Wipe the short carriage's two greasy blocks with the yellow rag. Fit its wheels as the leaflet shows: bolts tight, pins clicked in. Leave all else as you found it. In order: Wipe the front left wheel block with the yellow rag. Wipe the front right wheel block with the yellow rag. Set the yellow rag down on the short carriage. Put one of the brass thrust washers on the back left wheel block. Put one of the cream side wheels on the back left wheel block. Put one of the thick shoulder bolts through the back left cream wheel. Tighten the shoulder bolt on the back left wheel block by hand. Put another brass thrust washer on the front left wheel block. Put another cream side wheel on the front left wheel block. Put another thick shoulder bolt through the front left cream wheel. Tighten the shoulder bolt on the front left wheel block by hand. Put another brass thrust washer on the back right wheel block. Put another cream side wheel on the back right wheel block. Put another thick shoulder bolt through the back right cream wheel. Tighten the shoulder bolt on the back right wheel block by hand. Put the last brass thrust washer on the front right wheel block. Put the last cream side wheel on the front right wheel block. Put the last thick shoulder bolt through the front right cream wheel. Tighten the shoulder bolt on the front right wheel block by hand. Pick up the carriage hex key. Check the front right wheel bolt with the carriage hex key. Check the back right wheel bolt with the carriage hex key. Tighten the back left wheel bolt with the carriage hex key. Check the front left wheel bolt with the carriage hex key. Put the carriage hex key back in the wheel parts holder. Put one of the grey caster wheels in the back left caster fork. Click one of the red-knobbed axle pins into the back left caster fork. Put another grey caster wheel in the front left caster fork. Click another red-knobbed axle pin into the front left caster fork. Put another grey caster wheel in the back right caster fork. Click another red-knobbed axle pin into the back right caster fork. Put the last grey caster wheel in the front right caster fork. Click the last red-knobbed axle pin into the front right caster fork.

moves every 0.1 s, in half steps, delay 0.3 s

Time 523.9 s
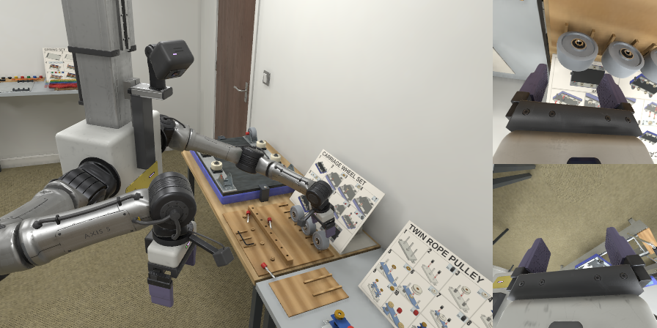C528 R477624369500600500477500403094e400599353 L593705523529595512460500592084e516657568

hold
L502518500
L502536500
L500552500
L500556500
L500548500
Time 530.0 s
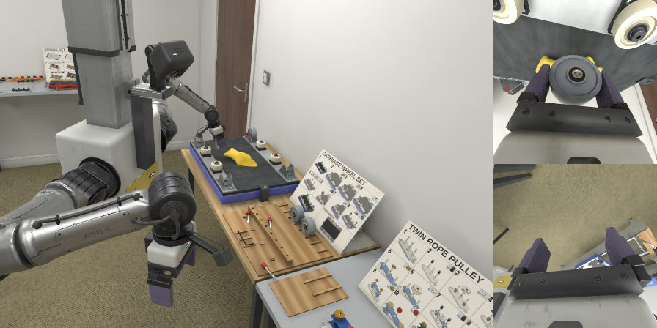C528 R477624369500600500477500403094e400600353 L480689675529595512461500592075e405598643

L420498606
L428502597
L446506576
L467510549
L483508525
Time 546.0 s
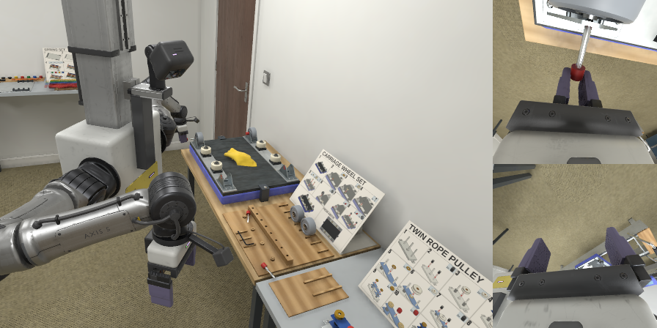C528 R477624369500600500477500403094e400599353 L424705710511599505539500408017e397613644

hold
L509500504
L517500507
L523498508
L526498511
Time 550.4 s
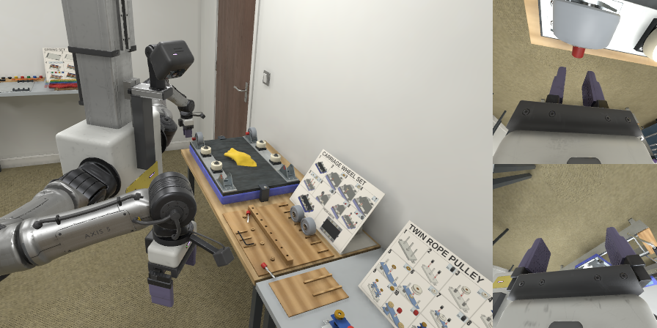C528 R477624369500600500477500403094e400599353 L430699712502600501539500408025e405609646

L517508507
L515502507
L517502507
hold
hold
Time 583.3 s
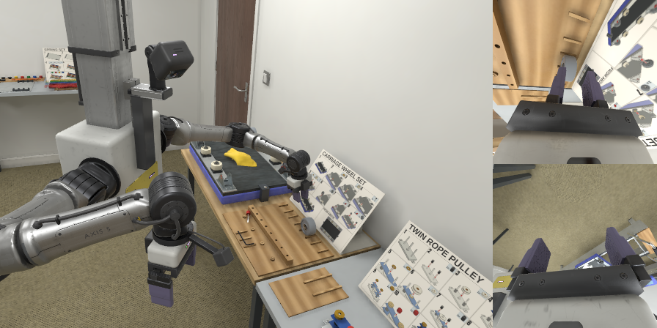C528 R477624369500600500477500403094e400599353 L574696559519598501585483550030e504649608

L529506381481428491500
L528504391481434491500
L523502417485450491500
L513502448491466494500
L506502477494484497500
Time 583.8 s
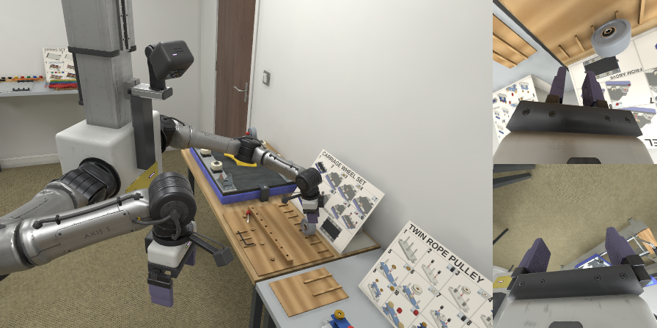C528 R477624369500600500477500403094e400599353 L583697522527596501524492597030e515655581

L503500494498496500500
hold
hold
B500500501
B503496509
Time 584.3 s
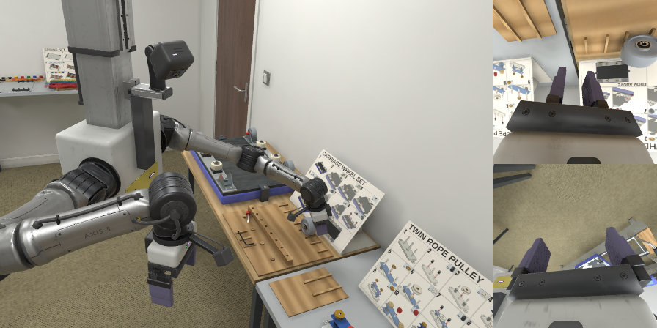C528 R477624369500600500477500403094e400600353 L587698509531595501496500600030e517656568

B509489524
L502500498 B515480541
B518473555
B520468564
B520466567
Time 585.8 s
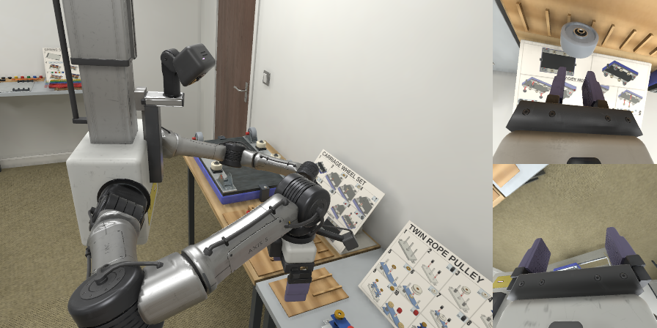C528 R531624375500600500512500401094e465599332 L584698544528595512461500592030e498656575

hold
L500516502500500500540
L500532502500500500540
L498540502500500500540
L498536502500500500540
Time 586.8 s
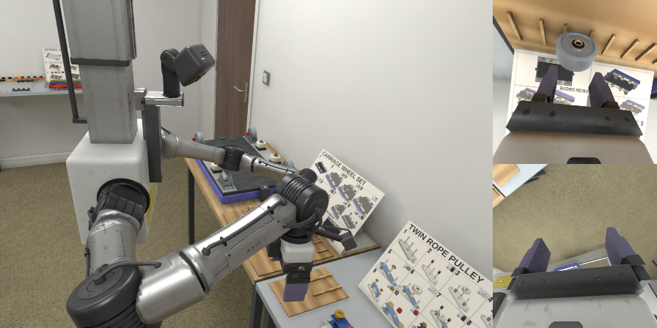C528 R531624375500600500512500401094e465600332 L584706545528595512461500592054e497660574

hold
L500512500
L498528500
L498542498
L498548498
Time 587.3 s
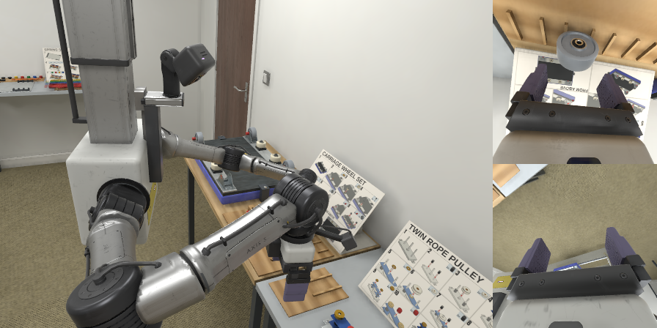C528 R531624375500600500512500401094e465600332 L584706545529595512461500592084e497660574

L500542500
L500534500
L500530502
L500526500
L500520500
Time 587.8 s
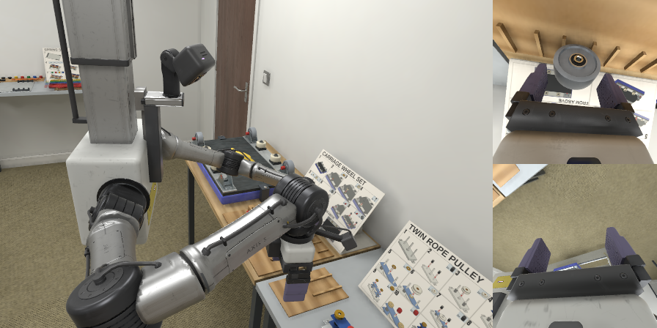C528 R531624375500600500512500401094e465600332 L584715544529595512461500592084e496665572

L500512500
L500506500
hold
hold
hold
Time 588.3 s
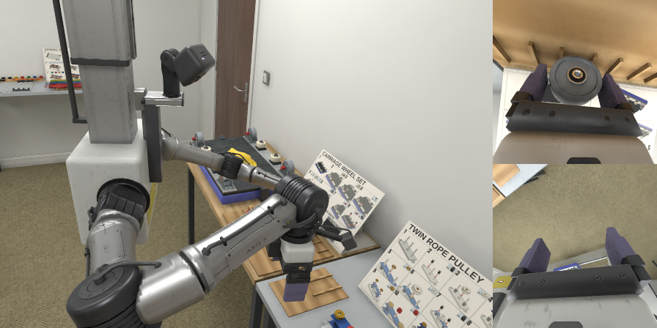C528 R531624375500600500512500401094e465600332 L584722545529595512461500592084e496667570

L500500500500500502460
L500500500500500502460
L500498500500500500460
L500500500500498500460
L500500500500500500490
L502500500500500500490
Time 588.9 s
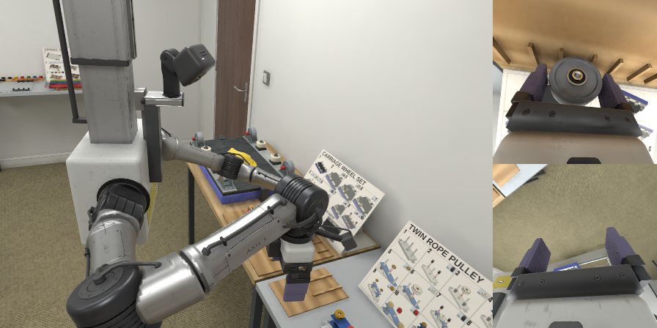C528 R531624375500600500512500401094e465600332 L584722545528595512461500592080e496667569

L500500500500500500490
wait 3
L500498500
L500496500
L498486502
L493474505
L478464518e484486542
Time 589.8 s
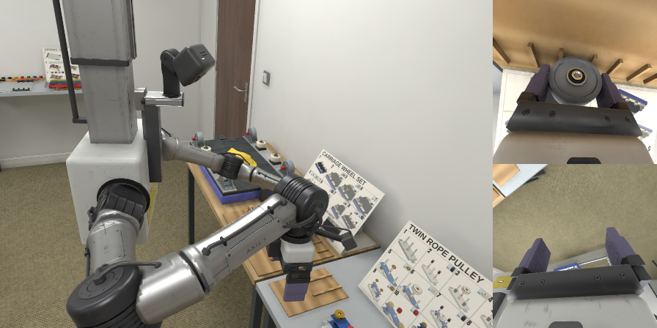C528 R531624375500600500512500401094e465600332 L584722545528595512461500592075e496667570

L456460533e470484568
L432460551
L413464564
L404466570
L402468572500500500500
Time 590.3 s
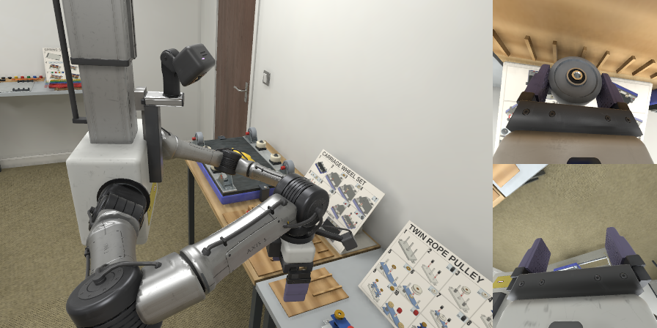C528 R531624375500600500512500401094e465600332 L581716547528595512461500592075e493665578

L402468572
L402468572
L402468572
L402468572e400452569
L402466572e397444563
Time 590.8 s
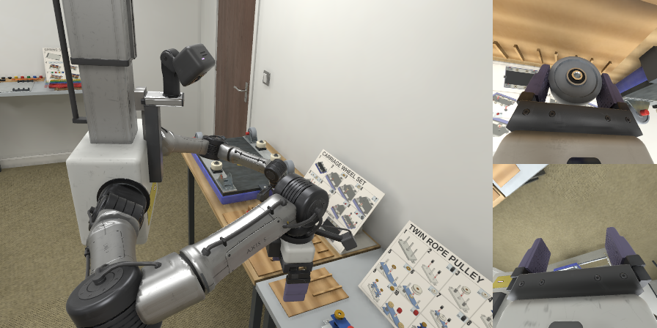C528 R531624375500600500512500401094e465600332 L557707564529595512461500592075e471661604

L402468572e395438554
L402468572e390436545
L402468572
L400468571
L402468572
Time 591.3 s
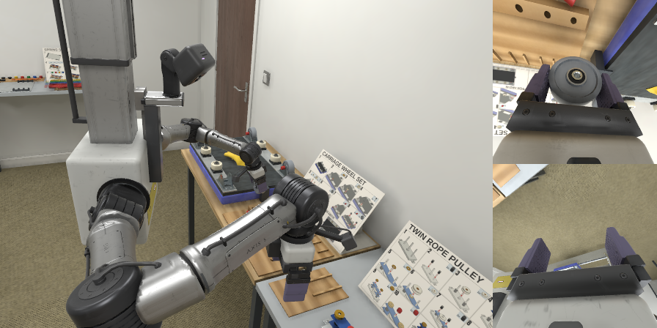C528 R531624375500600500512500401094e465600332 L528697585529595512461500592075e444649621

L406476569
L416488560
L437500546
L462506528
L481506513
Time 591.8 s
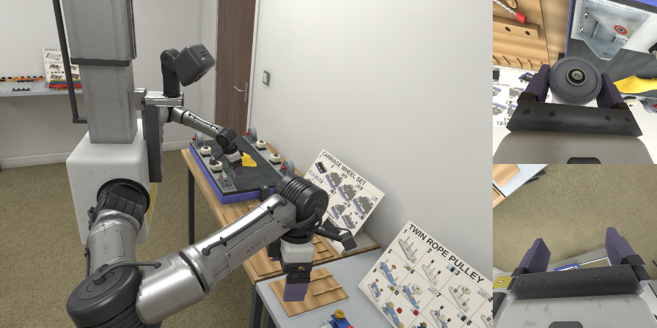C528 R531624375500600500512500401094e465600332 L502689604529595512461500592075e414627627

L493504505
hold
hold
L502498500
L502504500
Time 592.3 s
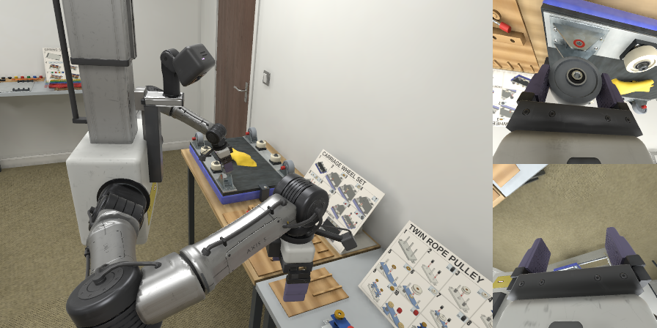C528 R531624375500600500512500401094e465600332 L492690611529595512461500592075e404618625

L502516500
L500530500
L500538498
L502538498
L500534500
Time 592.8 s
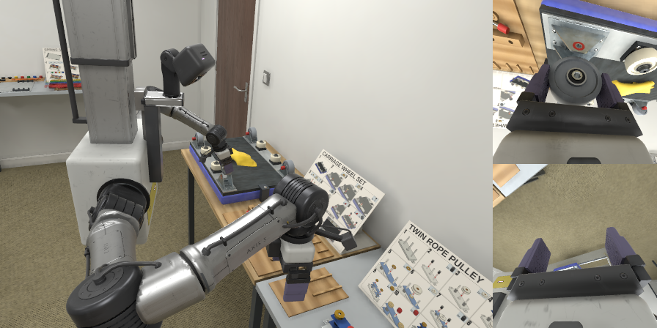C528 R531624375500600500512500401094e465600332 L492693611528595512461500592075e405619626

L500528500
L500524500
L502522500
L500514500
L500508502
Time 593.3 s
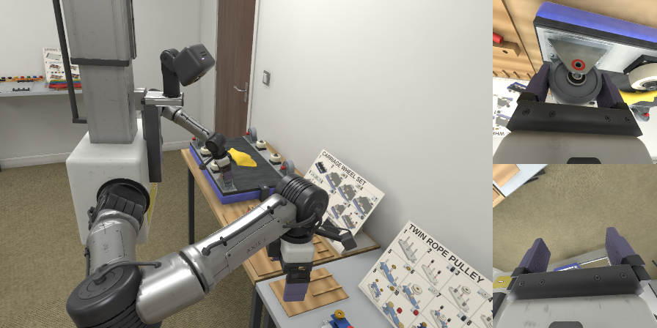C528 R531624375500600500512500401094e465600332 L492701611529595512461500592076e408622626

hold
hold
L502500500500500500513
hold
hold
hold
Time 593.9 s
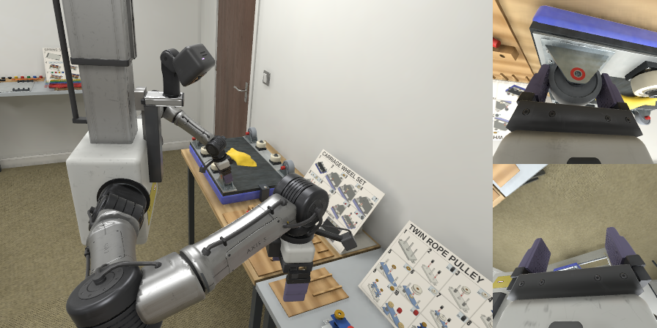C528 R531624375500600500512500401094e465600332 L492705611528595512461500592075e409624626

hold
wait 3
L500496500
L500486500
L500472500
L500456500
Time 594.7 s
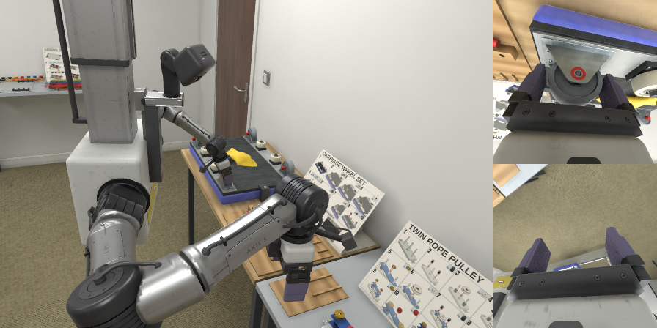C528 R531624375500600500512500401094e465600332 L492705611528595512461500592088e409624626

L500444500
L500450500
L500466500
L500482500
hold
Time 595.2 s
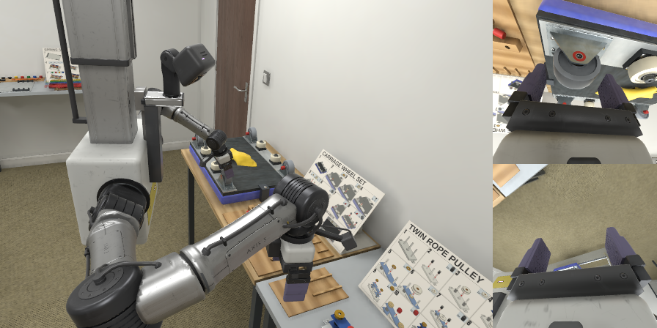C528 R531624375500600500512500401094e465600332 L492698611529595512461500592088e407620626

L500500500
hold
L500500498500502500460
L506500489502512502460
L512498478505524507460
L521498461508544512500
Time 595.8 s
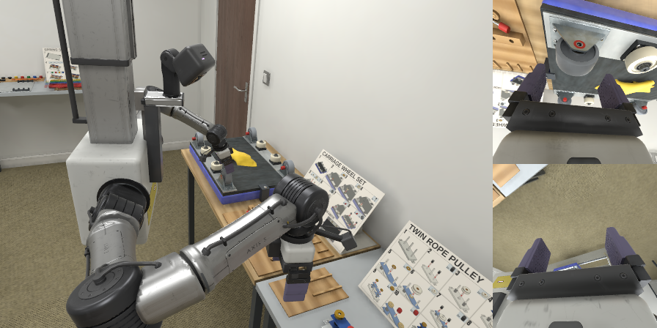C528 R531624375500600500512500401094e465600332 L492691611528595512461500592088e405619626

L530500444512560514460
L538508436513572517460
L541518432513578519460
L539530430511580518462
L539538428509580518500e583564489
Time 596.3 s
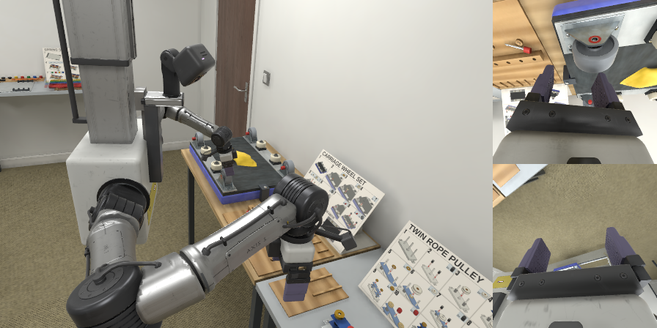C528 R531624375500600500512500401094e465600332 L496691603524597510492492599065e412625627

L539544428507580518500
L541546430505580515500
L539550430503580515500
L539548430501582514500
L536544433502578513500
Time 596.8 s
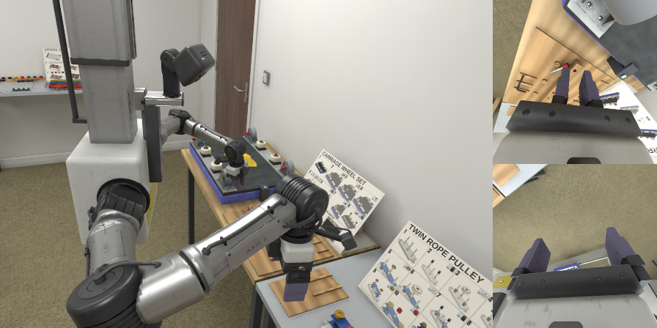C528 R531624375500600500512500401094e465599332 L508700582512599504569489572018e433643625

L533540439500570510500
L525530454499552508500
L515520470499534506500
L506508487500518502500
L503502496
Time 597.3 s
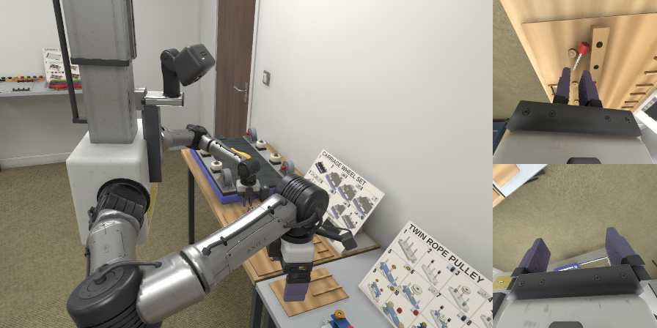C528 R531624375500600500512500401094e465599332 L517712566502600501599498515018e453657616

hold
hold
L499516496
L499532492500498500500
L498550487
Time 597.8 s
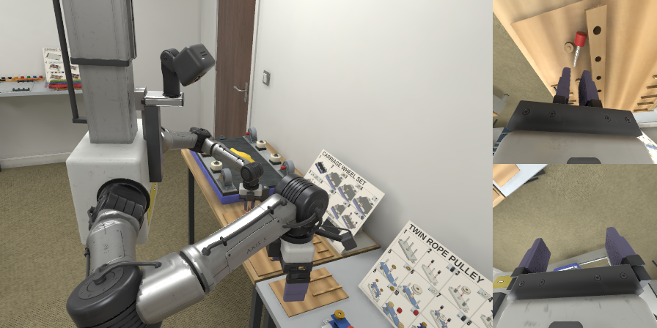C528 R531624375500600500512500401094e465600332 L520714562500600500600500499018e457659613

L498558487498498500500
L500554490
L501540496500498500500
L500526500
L500514500
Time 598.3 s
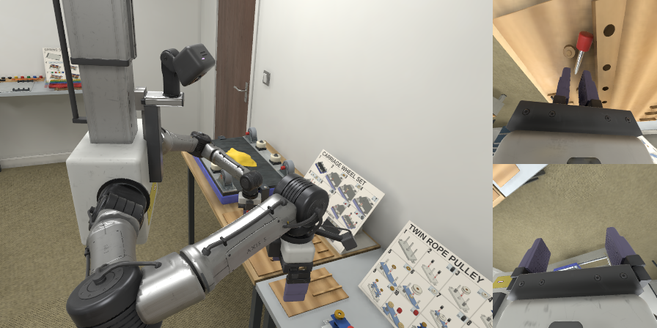C528 R531624375500600500512500401094e465600332 L519725559500600499600500500018e457664611

L500506500
hold
hold
L500500500500500500482
hold
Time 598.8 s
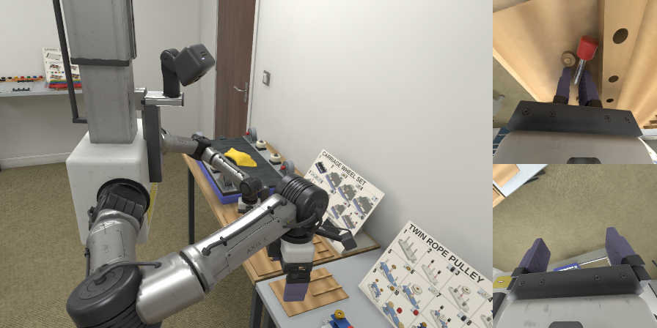C528 R531624375500600500512500401094e465600332 L519730559500600500600500501018e458666609

hold
hold
hold
hold
hold
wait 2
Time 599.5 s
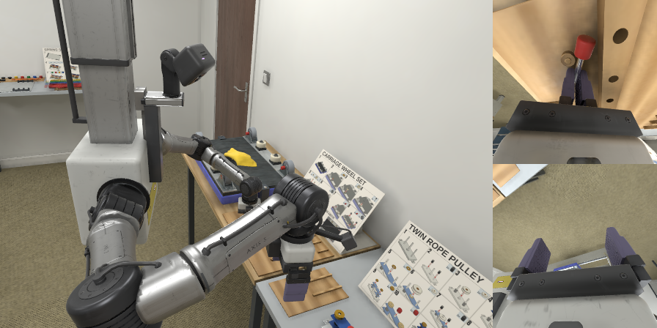C528 R531624375500600500512500401094e465600332 L519730559500600500600500501007e458666609

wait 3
L500496500
L500484500
L500472500502500500500e505482507
L498462500508498501500
L492458499517492505500
L483472491529484509500
L473492483533474510500
L466512472516466503500
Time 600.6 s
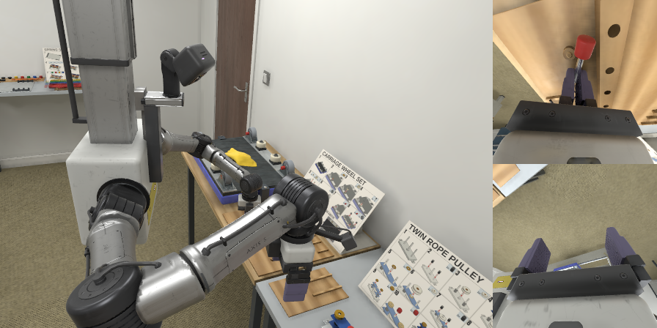C528 R531624375500600500512500401094e465600332 L519725559499600502600501501007e459664610

L465524467495464493500
L470528472478470488500
L483526481470480486500
L494522489477490490500
L499520496489496494500
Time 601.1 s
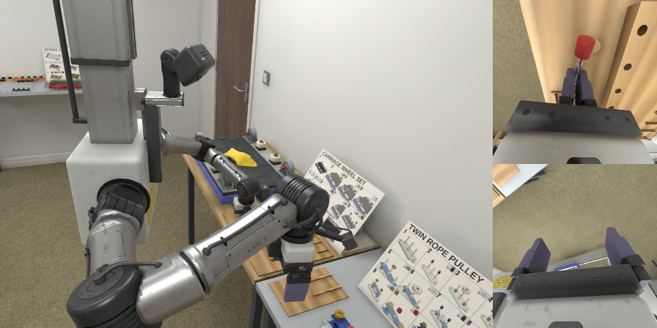C528 R531624375500600500512500401094e465600332 L512724553493598516596502526007e462667607

L500516498
L500510500
hold
hold
hold
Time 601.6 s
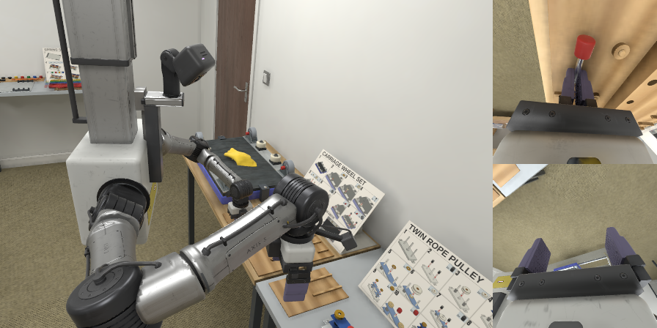C528 R531624375500600500512500401094e465600332 L510730551500600500593500536007e455669609

L500500498500500500511
hold
L500500500
hold
hold
hold
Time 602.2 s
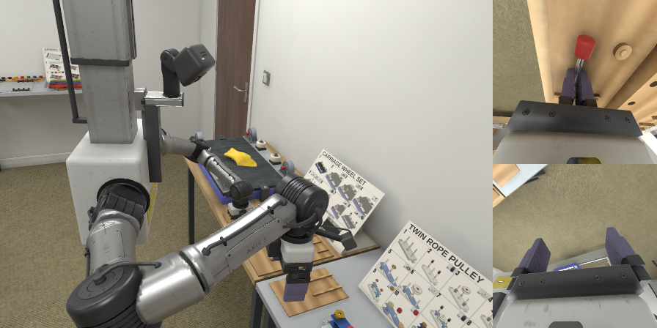C528 R531624375500600500512500401094e465600332 L510730550500600500593500536008e455669609

hold
hold
hold
L500496500
L500488500
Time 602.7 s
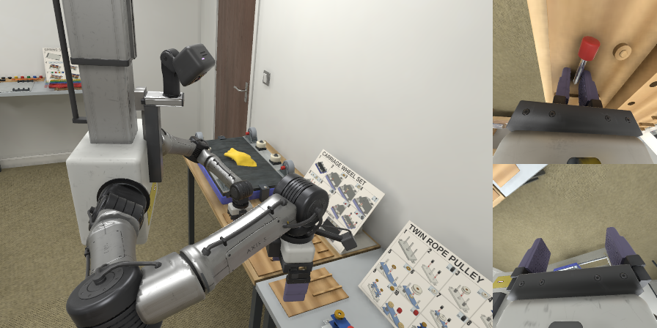C528 R531624375500600500512500401094e465600332 L510730551500600500593500536018e455669609

L500474500
L500468500
L500468500
L500478500
hold
hold
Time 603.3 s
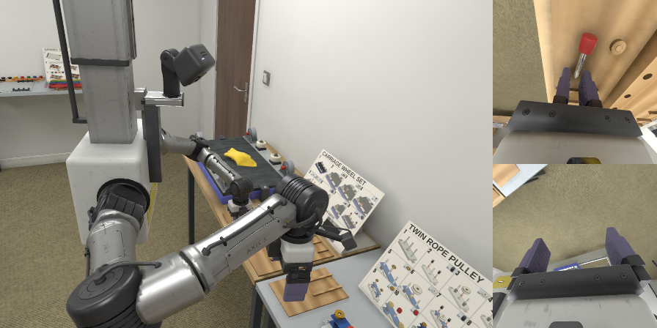C528 R531624375500600500512500401094e465600332 L510726551500600500593500536018e455668610

hold
L495490515504500501512
L488480532506500503500
L480468553509500504500
L476462565511502504500
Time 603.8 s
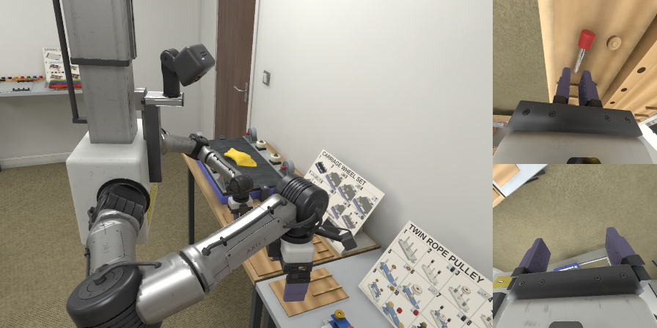C528 R531624375500600500512500401094e465600332 L510723551500600500593500536018e455667610

L480466557511502504500
L485476540509500504500
L493488519
hold
hold
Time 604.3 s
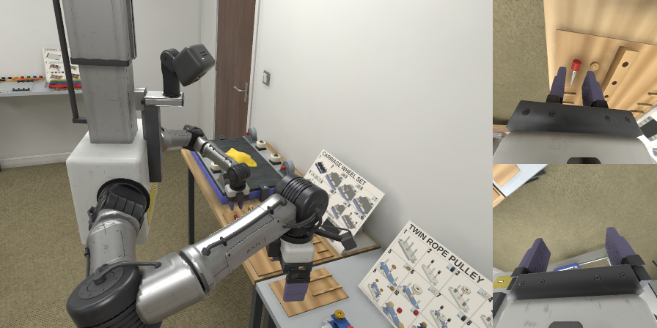C528 R531624375500600500512500401094e465600332 L505715564497600509594500535030e449659617

L500500500
L500502500
L502512500500502500500
L502528500
L504546499500502500500
L506558499500504500500
L504556501500504500500
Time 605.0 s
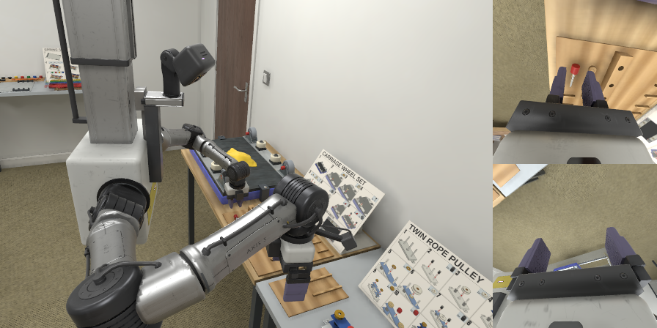C528 R531624375500600500512500401094e465600332 L504715566496599511594500535030e447657617

L502544500
L502528500
L502516500
hold
hold
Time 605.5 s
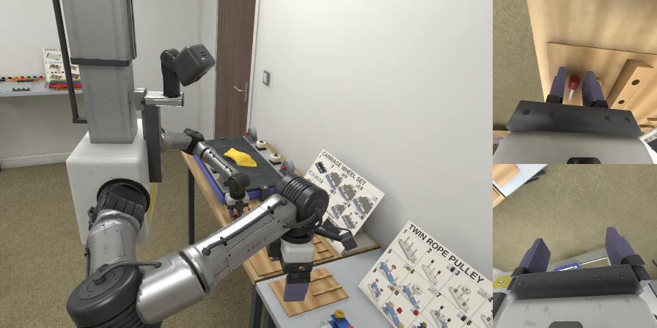C528 R531624375500600500512500401094e465600332 L505728566496599511595500532030e448663615

L498500500
hold
L500500500500500500470
hold
hold
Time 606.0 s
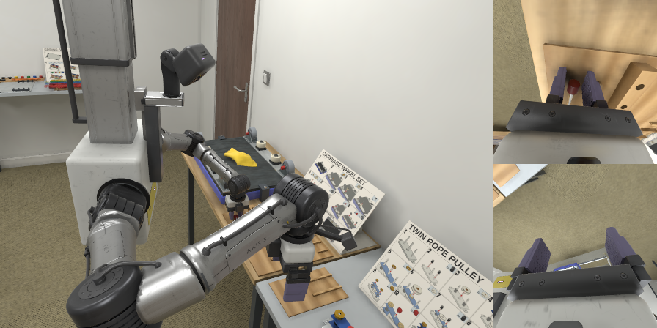C528 R531624375500600500512500401094e465600332 L505730566496599511595500532030e448664614

hold
hold
hold
hold
hold
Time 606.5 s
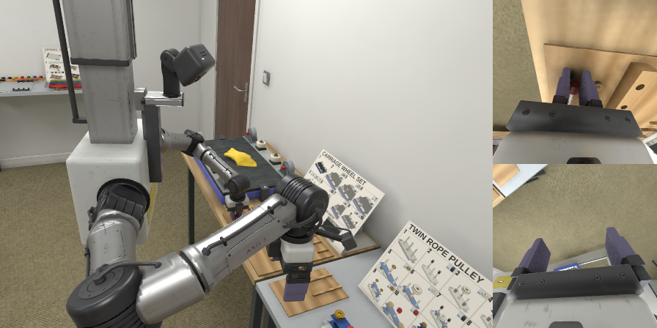C528 R531624375500600500512500401094e465600332 L505730566496599511595500532018e448664614

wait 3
L500498500
L500494500
L500482502
L495468505500496500500
L483452515498482498500
L471440527499464496500e464454528
L454436543499442494500e443440536
